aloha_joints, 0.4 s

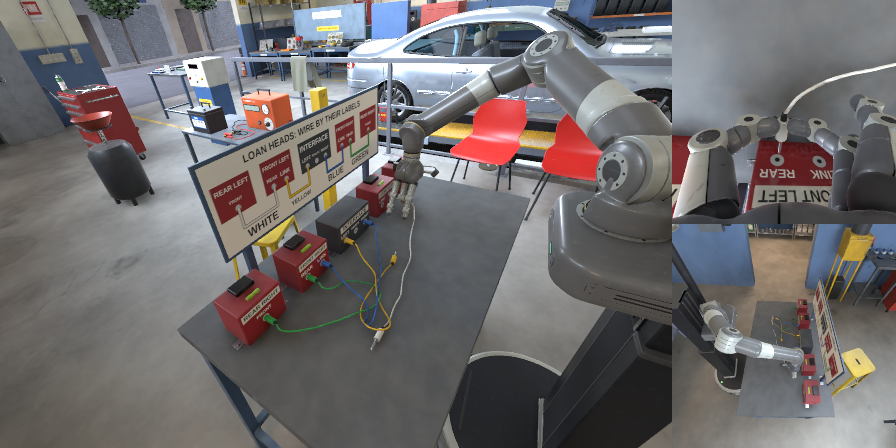R joints 65 67 50 88 -72 62 -102, 586 -309 43, 3 6 -100, 4 100 6, 8, tips 0 -17 158, 30 94 176, 0 14 160, -30 105 172. Torso joints 867. Base. Camera 286 685 679, 44 -69 -58, -87 -49 -8
[1.130, 1.171, 0.872, 1.532, -1.265, 1.081, -1.782, 0.05, 0.000, -0.017, 0.158, 0.030, 0.094, 0.176, 0.000, 0.014, 0.160, -0.030, 0.105, 0.172, 0.867, 0.000, 0.000, 0.000]

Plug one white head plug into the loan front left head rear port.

[1.127, 1.173, 0.868, 1.535, -1.270, 1.068, -1.771, 0.00, 0.000, -0.013, 0.155, 0.030, 0.093, 0.177, 0.000, 0.005, 0.155, -0.030, 0.108, 0.170, 0.867, 0.000, 0.000, 0.000]
